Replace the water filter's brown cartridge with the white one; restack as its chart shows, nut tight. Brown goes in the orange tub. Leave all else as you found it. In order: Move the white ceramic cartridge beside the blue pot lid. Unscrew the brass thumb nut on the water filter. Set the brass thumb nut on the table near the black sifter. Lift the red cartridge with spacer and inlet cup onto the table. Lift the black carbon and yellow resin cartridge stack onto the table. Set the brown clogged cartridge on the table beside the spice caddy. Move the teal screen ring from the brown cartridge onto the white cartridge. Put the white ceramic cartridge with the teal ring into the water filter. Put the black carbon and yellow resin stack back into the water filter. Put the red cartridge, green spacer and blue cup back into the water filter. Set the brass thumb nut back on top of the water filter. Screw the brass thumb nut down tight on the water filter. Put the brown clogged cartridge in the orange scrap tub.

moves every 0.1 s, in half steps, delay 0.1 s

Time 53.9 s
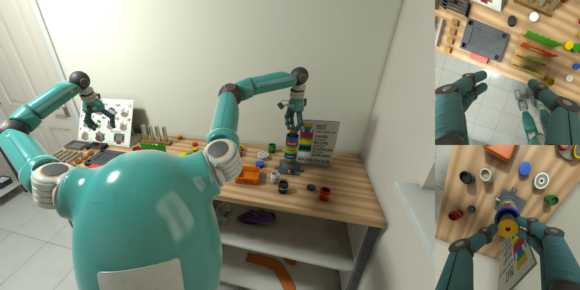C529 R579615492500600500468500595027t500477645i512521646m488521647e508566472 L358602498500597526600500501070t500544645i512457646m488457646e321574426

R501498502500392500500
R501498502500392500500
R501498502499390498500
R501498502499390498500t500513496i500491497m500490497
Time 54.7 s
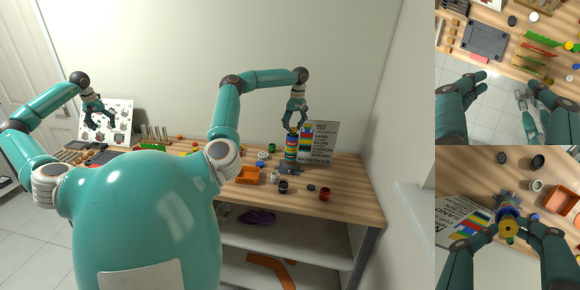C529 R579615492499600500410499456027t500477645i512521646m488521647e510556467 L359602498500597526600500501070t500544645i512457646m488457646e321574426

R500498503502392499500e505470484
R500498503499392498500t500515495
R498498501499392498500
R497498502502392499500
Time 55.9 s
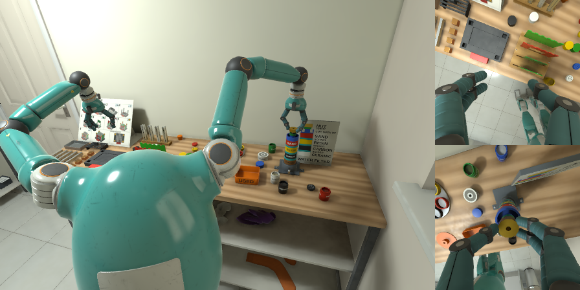C529 R579614492500600500593500462027t500478645i512521647m488522647e516539456 L359602498500597526600500501070t500544645i512457646m488457646e321574426

R500498500500436500500t500512496i500490497m500489497
R498498501500476500500t500510497i500492498m500490498
hold
hold
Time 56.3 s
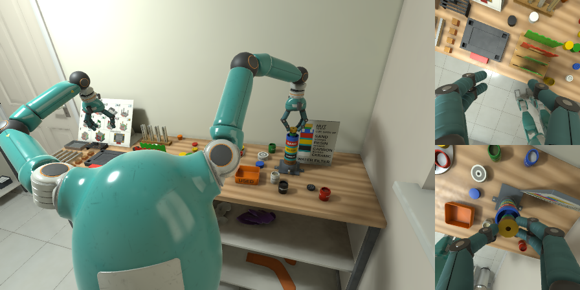C529 R579614492500600500600500510027t500477645i512521647m488522647e520536451 L359602498500597526600500501070t500544645i512457646m488457646e321574426

R498498501500504500500t500508497i500493498m500492498
R498500501500508500500t500503499i500498499m500497499
R498500501500518500500t500499500i500501500m500501500
R500498500500532500500t500498500i500502500m500502500
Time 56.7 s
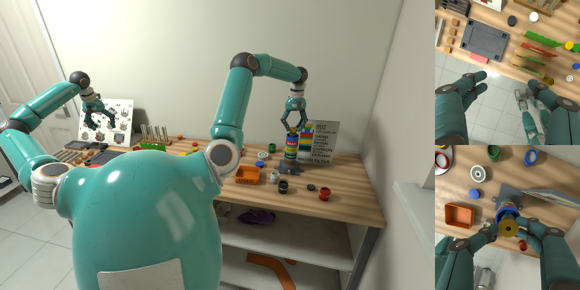C529 R579614492501600500600500505028t500477645i512522647m488522647e519536452 L359602498500597526600500501070t500544645i512457646m488457646e321574426

R500500500501562502500t500497500i500503500m500503500
R500500500501592502500t500496500i500504500m500504500
R500500500498606501500t500494500i500507500m500506499
R501500502498608501500
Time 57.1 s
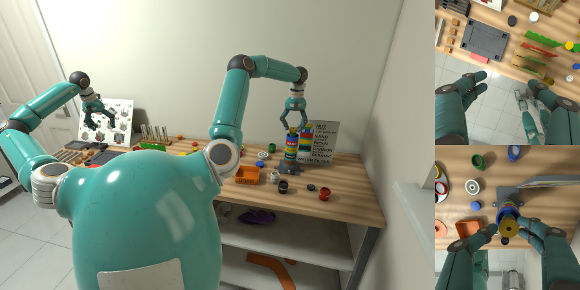C529 R578614492500600500589500455036t500473646i512525647m488527648e515541457 L358602498500597526600500501070t500544645i512457646m488457646e321574426

R501500502500606500500i500503500m500503499
R503500500500606500500m500501500
R502500499500608500500
R502502499501608502500
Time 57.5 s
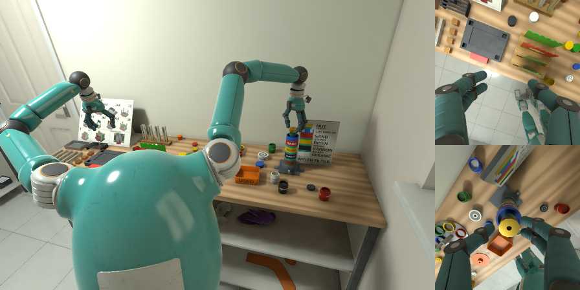C529 R579614492500600499530499405044t500469646i512530647m488530647e512547462 L358602498500597526600500501070t500544645i512457646m488457646e321574426

R500500500501608502500
R503500500500608500500
R503500500500608500500
R500500500500606500500
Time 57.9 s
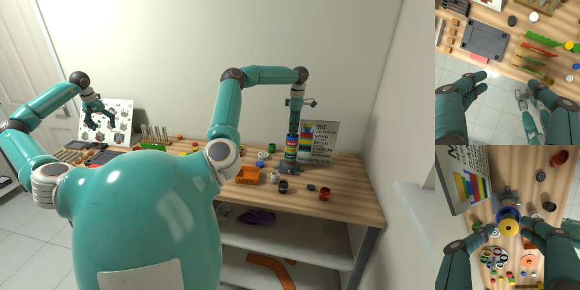C529 R579614492500600500461500408044t500469646i512530647m488530647e510552465 L358602498500597526600500501070t500544645i512457646m488457646e321574426

R499500498500606500500e497520512
R500502497500608500500
R500500497501608502500
R502500499501608502500
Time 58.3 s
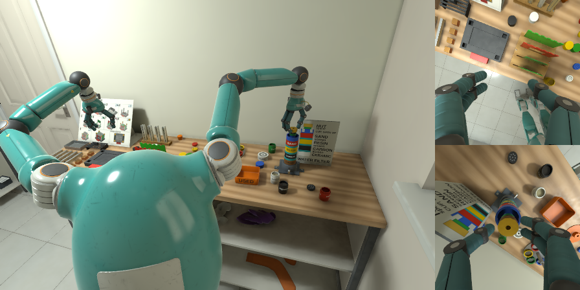C529 R579614492500600500407500463044t500469646i512530647m488530647e509557468 L358602498500597526600500501070t500544645i512457646m488457646e321574426

R502500499500608500500
R499500498500608500500
R499500498500608500500
R499500498501608502500
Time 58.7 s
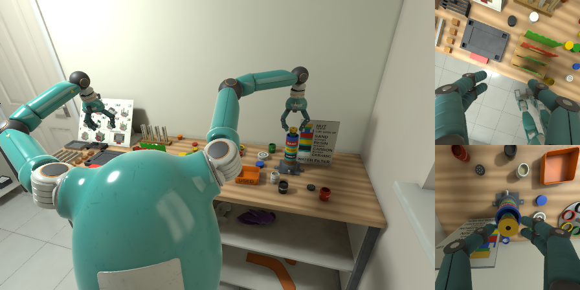C529 R579614492500600500409500541044t500469646i512530647m488530647e508562470 L358602498500597526600500501070t500544645i512457646m488457646e321574426

R500500500501608502500
R499502498500608500500
R497500500500608500500
R498500501501608502500
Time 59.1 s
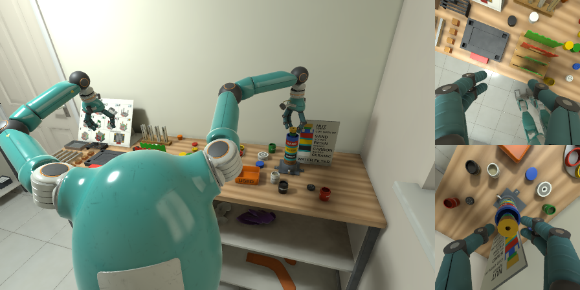C529 R579614491500600500465500594044t500469646i512530647m488530647e508567472 L358602498500597526600500501070t500544645i512457646m488457646e321574426

R498500501501608502500e502510503
R500502500500600500500
R500500500500562500500
R500500500500524500500
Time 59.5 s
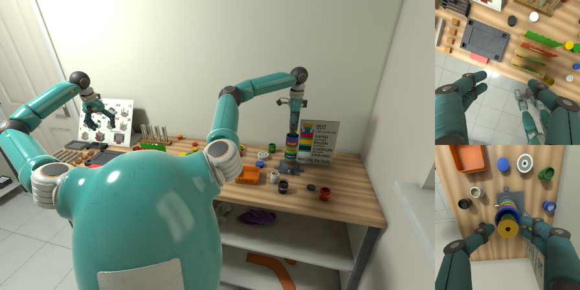C529 R579614492500600500541500591044t500469646i512530647m488530647e508570473 L358602498500597526600500501070t500544645i512457646m488457646e321574426

hold
hold
R500500500500496500500t500504500i500495500m500495500
R500500500500494500500t500505500
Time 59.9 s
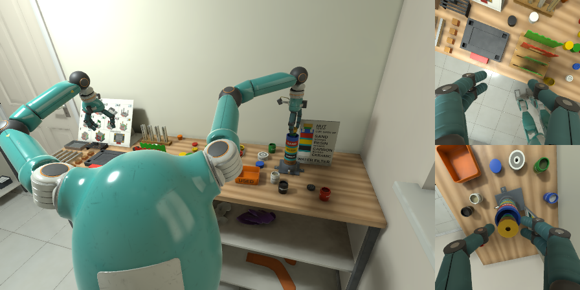C529 R579614492500600500550500586044t500469646i512530647m488530647e508570473 L358602498500597526600500501070t500544645i512457646m488457646e321574426

R500500500500492500500t500505500i500495500m500495500
R500500500500490500500t500505500i500495500m500495500
R500500500500482500500t500505500i500495500m500495500
R500500500500470500500t500505500i500495500m500495500
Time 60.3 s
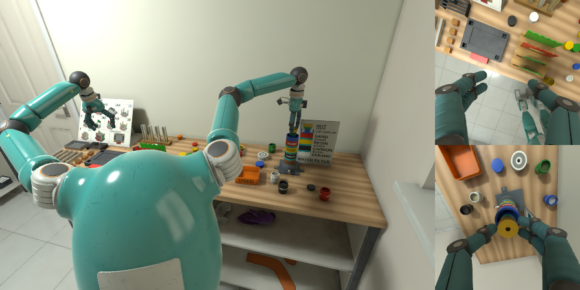C529 R579614492500600500546500589033t500474646i512524647m488525647e508570473 L358602498500597526600500501070t500544645i512457646m488457646e321574426

R500500500500440500500t500500499i500495500m500499500
R502500499500410500500t500504499i500497499m500497499
R502500499500396500500t500510497i500493498m500493498e500478493
R502500499500394500500t500516495i500490496m500489496
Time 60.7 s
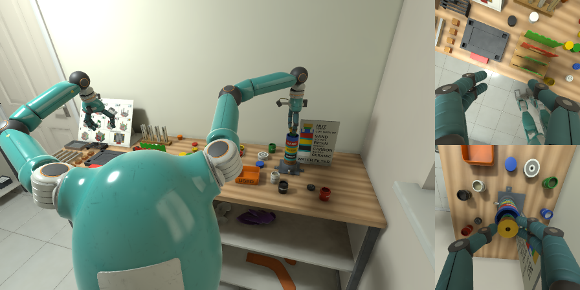C529 R579614492500600500495500600029t500476646i512521647m488523647e508567472 L358602498500597526600500501070t500544645i512457646m488457646e321574426

R503498500499392498500t500517494i500489496m500488496
R501500502499392498500i500488496m500487496
R501498502500392500500
R501498502500392500500
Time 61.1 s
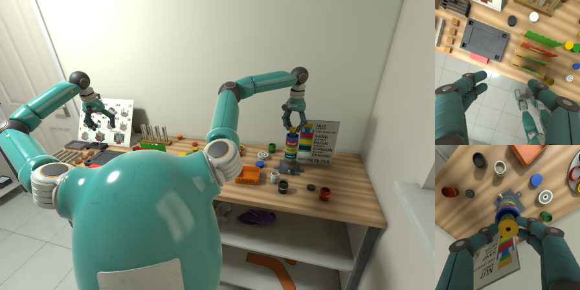C529 R579614491500600500433500574027t500477645i512521647m488522646e508564471 L358602498500597526600500501070t500544645i512457646m488457646e321574426

R500498503500392500500e502474489
R500498503499394498500
R500498503499394498500
R500498503500392500500
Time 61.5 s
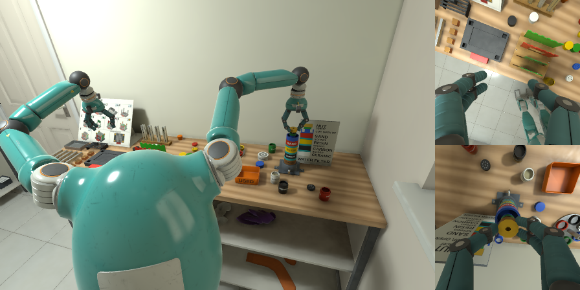C529 R579614492500600500400500494027t500477645i512521647m488522646e509559469 L359602498500597526600500501070t500544645i512457646m488457646e321574426

R500498503500392500500e507470485
R500498503500392500500
R498498504502392499500
R497498502502392499500
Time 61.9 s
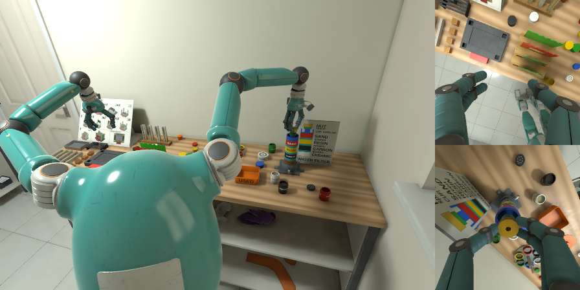C529 R579614492499600500434499425027t500478645i512521647m488522646e510553466 L358602498500597526600500501070t500544645i512457646m488457646e321574426

R497500502500394500500
R497500502499394498500
R498498501500392500500
R497498500500392500500e512466476
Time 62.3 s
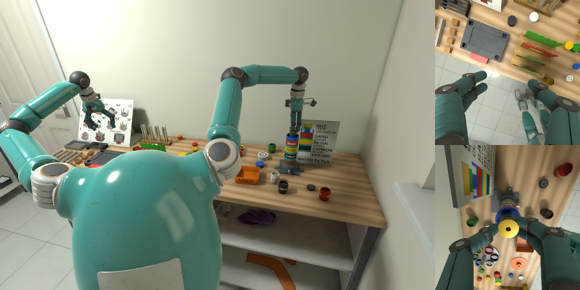C529 R579614492500600500497500400027t500478645i512521647m488522647e511549464 L359602498500597526600500501070t500544645i512457646m488457646e321574426

R497500500500394500500
R497500500500394500500
R499502498500394500500
R499498498500394500500
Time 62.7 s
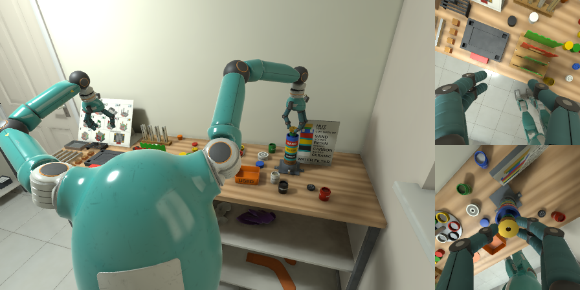C529 R579614492500600499576500435027t500478645i512521647m488522647e515542458 L358603498500597525600500501070t500544645i512457646m488457646e321574426

R499498498500392500500
R499500498502400499500
R499500498502438499500
R500498500500476500500
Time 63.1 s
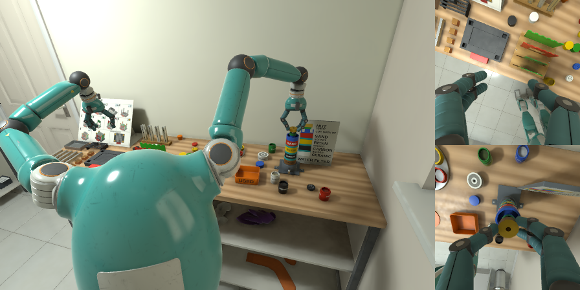C529 R578614492500600500600500497027t500478645i512521647m488522647e518538453 L358602498500597526600500501070t500544645i512457646m488457646e321573426

hold
R500500500
hold
R499494498
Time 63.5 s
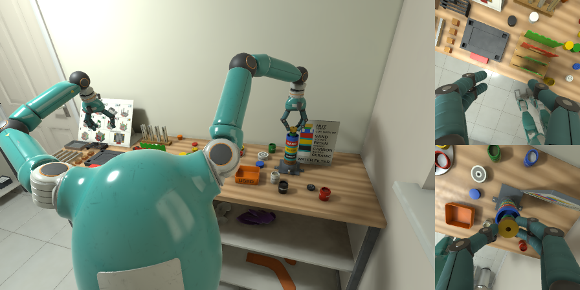C529 R578614492500600500600500508027t500478645i512521647m488522647e519537453 L358602498500597526600500501070t500544645i512457646m488457646e321573426

R500490500
R500492500
hold
hold
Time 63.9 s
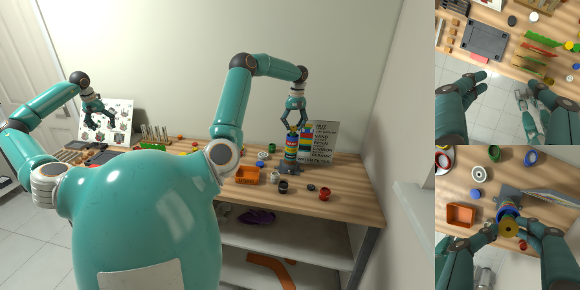C529 R578613492500600500600500508027t500478645i512521647m488522647e518537452 L358602498500597526600500501070t500544645i512457646m488457646e321573426

R500482500
R502464499500502500500
R509464488500506500500
R521478477500512500500
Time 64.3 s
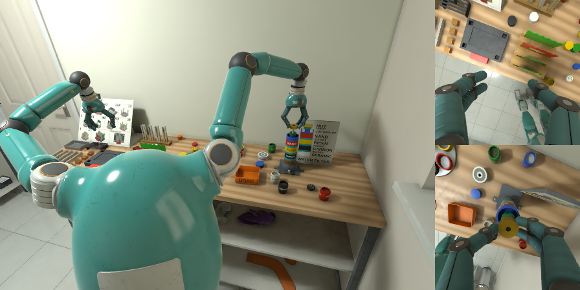C529 R579609492500600500600500507027t500478645i512521647m488522647e518536451 L358602498500597526600500501070t500544645i512457646m488457646e321573426

R534498465500522500500
R544518455500530500500
R546544448500536500500
R546564448500540500500
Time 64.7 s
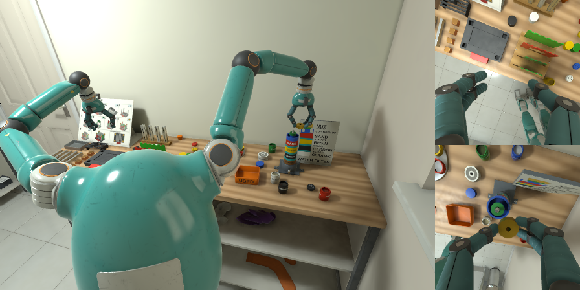C529 R585609485500600500600500492027t500478645i512521647m488522647e522535450 L358602498500597526600500501070t500544645i512457646m488457646e321573426

R544578452499542498500
R543584454499542498500
R541584455500542500500
R541584455500542500500
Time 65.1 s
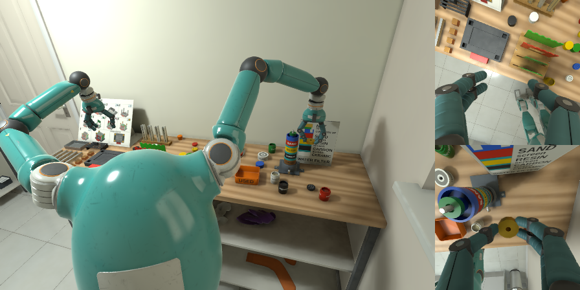C529 R596627473500600499591500459027t500478645i512521647m488522647e531543452 L358602498500597526600500501070t500544645i512457646m488457646e321573426

R540584456500542500500
R540584456500542500500
R538584457502542499500
R537582460502538499500
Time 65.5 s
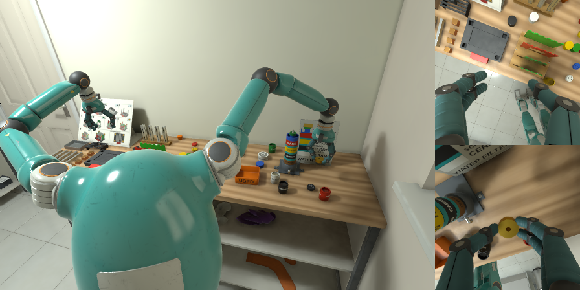C529 R604645464499600499574500433027t500478645i512521647m488522647e541554453 L358602498500597526600500501070t500544645i512457646m488457646e321573426

R529576469500528500500
R519570481499518498500
R508558491
R502542496502502499500
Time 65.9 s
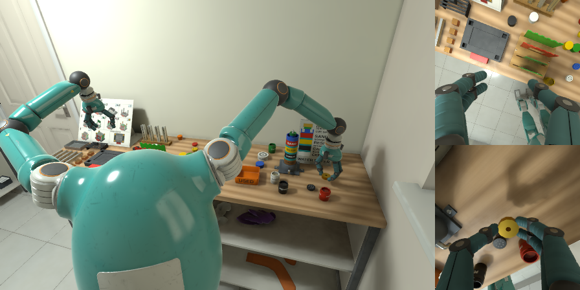C529 R609660458500600499561500421027t500478645i512521647m488522647e547562453 L359602498500597526600500501070t500544645i512457646m488457646e321573426

R500528500
R498520501500500500500
R500510500
hold
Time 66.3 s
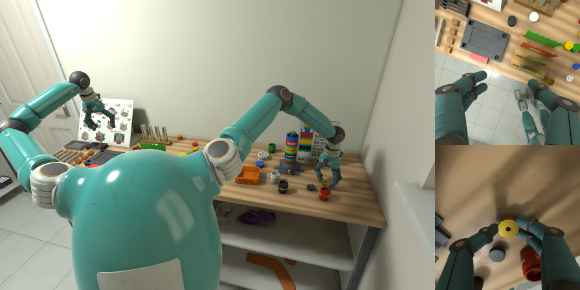C529 R609668458500600500560500420027t500478645i512521647m488522647e550566453 L358602498500597526600500501070t500544645i512457646m488457646e321573426

hold
hold
R500502500
hold
hold
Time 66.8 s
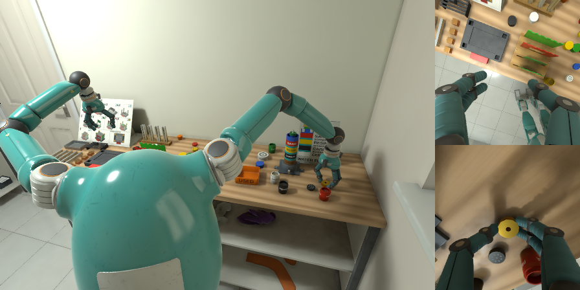C529 R610668458500600500560500420027t500478645i512521647m488522647e550566453 L358602498500597526600500501070t500544645i512457646m488457646e321573426

hold
Rt500508498i500494498m500494498
R500498500t500499500i500499500m500499500
Rt500498500i500502500m500502500
Rt500498500i500503500m500503500
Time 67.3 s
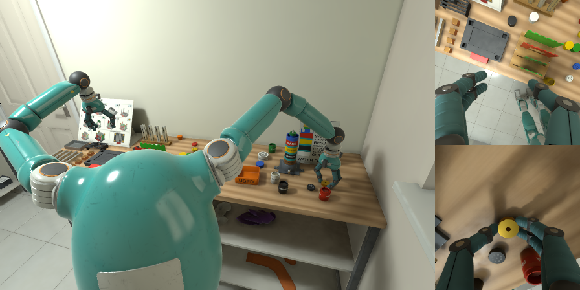C529 R610668458500600500560500420029t500476646i512522647m488523647e550566453 L358602498500597526600500501070t500544645i512457646m488457646e321573426

Rt500497500i500504500m500504500
R500498500t500493500i500508500m500508500
R500488500t500485500i500516500m500515500
R497476500t500481500i500520500m500519500
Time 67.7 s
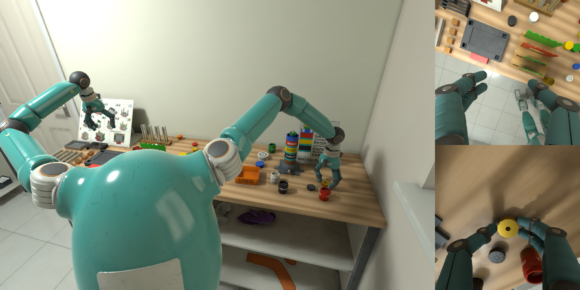C529 R610667458500600500560500420040t500471646i512527647m488528647e549565453 L358602498500597526600500501070t500544645i512457646m488457646e321573426

R494464502500506500500m500515500
R486458505500516500500
R462456513500542500500
R438454521500568500500i500501500
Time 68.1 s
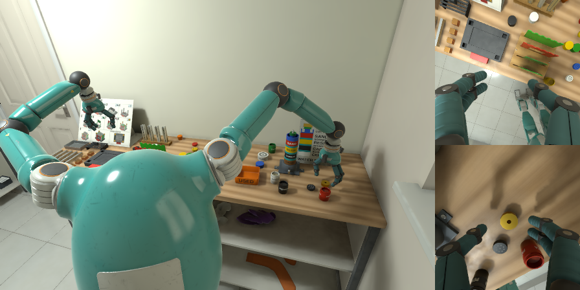C529 R608661458500600500556500417072t500455646i512544647m488544647e546562453 L358602498500597526600500501070t500544645i512457646m488457646e321573426

R423448527501588502500
R414444529501598502500
R411444528501600502500
R413444527500600503500
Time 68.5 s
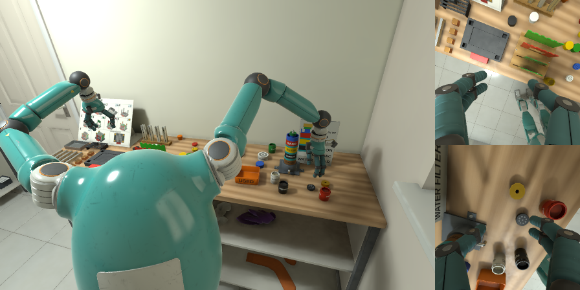C529 R593650463500600500498500400074t500454646i512545647m488545647e529554461 L358602498500597526600500501070t500544645i512457646m488457646e321573426

R419444528500600503500
R428446531500596500500
R452450533500580500500
R481454534500568503500
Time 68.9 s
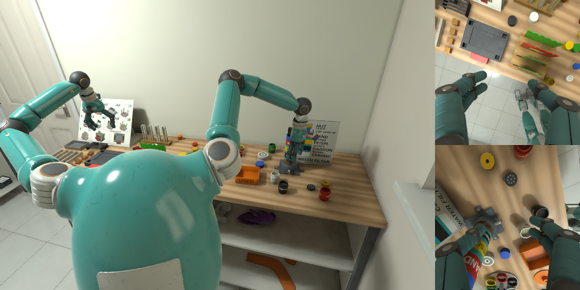C529 R575637469500600500432501427074t500454646i512545647m488545647e506552466 L358602498500597526600500501070t500544645i512457646m488457646e321573426

R504450542500570503500
R515442554501580502500
R519432563501588502500
R519432563501592502500
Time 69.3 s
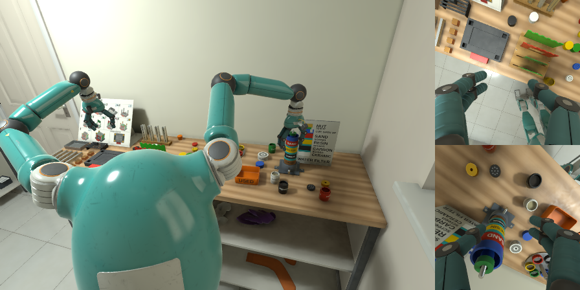C529 R575624480500600500402500481074t500454646i512545647m488545647e503556468 L359602498500597526600500501070t500544645i512457646m488457646e321573426

R518450554501580502500
R514474539501560502500
R509508526500538500500
R505538514500520500500
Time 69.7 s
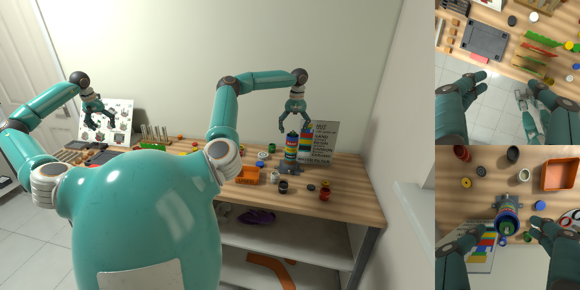C529 R578615491500600500405500532074t500454646i512545647m488545647e508560470 L358602498500597526600500501070t500544645i512457646m488457646e321573426

R502554506502508499500
R500556500
R500548500
R500536500
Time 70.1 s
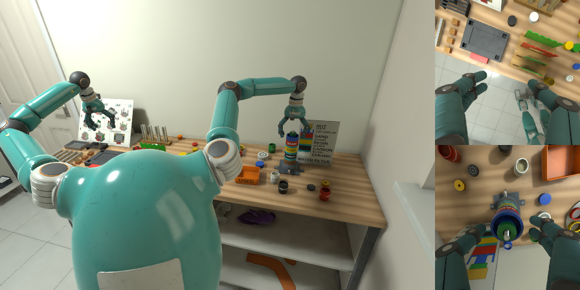C529 R579626492500600500408500538074t500454646i512545647m488545647e507566472 L358602498500597526600500501070t500544645i512457646m488457646e321573426

R500520500500500500500
hold
hold
hold
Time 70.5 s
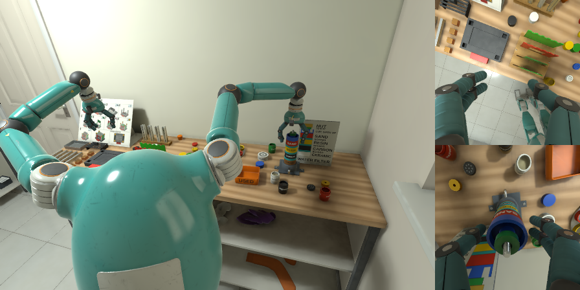C529 R579630492500600500408500538074t500454646i512545647m488545647e507567472 L358602498500597526600500501070t500544645i512457646m488457646e321573426

hold
R500500500
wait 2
R502500499t500505500i500495500m500495500
R502502499
hold
R500500500t500505500i500495500m500495500
Rt500505500i500495500m500495500
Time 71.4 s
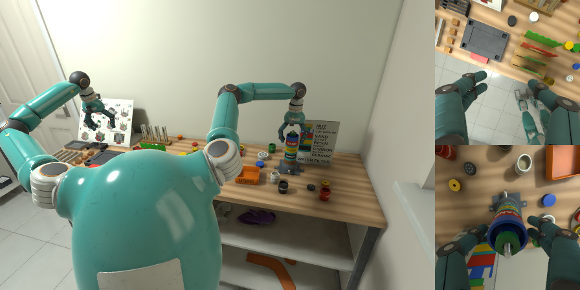C529 R579630492500600500408500538065t500458646i512541647m488541647e507567472 L358602498500597526600500501070t500544645i512457646m488457646e321573426

Ri500495500m500495500
Rt500505500i500495500m500495500
Rt500505500i500495500m500495500
Rt500505500i500495500m500495500
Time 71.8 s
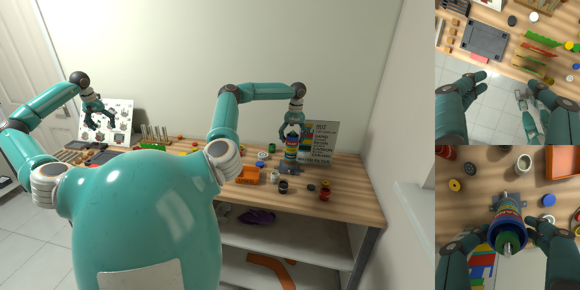C529 R579630492500600500408500538054t500464646i512535647m488535647e507567472 L358602498500597526600500501070t500544645i512457646m488457646e321573426

Rt500505500i500495500m500495500
Rt500501500i500499500m500499500
Rt500508498i500495499m500494499
Rt500515496i500490497m500489497
Rt500519495i500486497m500485497
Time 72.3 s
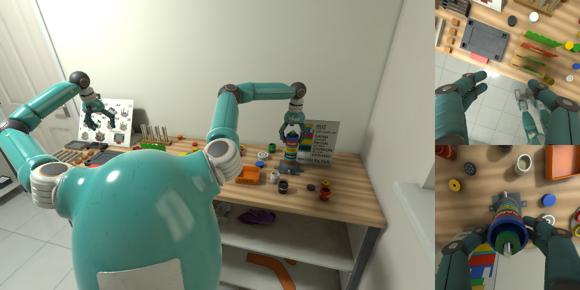C529 R579630492500600500408500538049t500467645i512532647m488533647e507567472 L358602498500597526600500501070t500544645i512457646m488457646e321573426

Ri500486497m500486497
Rt500519495i500486497m500485497
R500498500
R500490500
R500478500
